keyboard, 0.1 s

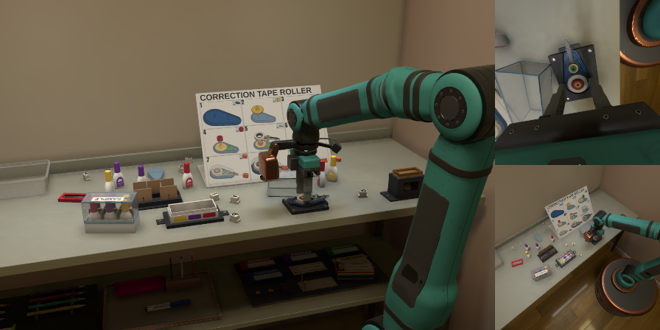R 150 619 1325, 0 100 0, 26 0 -96, 43. Camera 661, 0 37 93, 100 1 0

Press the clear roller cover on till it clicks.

> a8 r18 e1
